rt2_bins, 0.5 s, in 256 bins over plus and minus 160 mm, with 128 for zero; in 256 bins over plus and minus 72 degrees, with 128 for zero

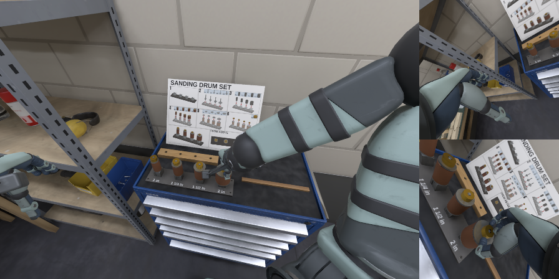R 409 -206 102, 0 0 -100, 96 -27 0, 19, tips 13 17 91, 14 61 92, 5 36 62, -9 34 55. L 398 199 272, 1 -1 -100, -100 0 -1, 81, tips 13 10 103, 18 -89 104, 3 -89 105, -11 -90 102. Base. Camera 129 -32 549, 67 -29 -68, -39 -92 0

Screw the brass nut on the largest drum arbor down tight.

0 128 128 127 129 128 216 193 128 128 128 128 128 128 128 128 128 128 128 128 128 127 128 128 128 128 0 128 128 128 128 128 128 128 128 128 128 128 128 128 128 128
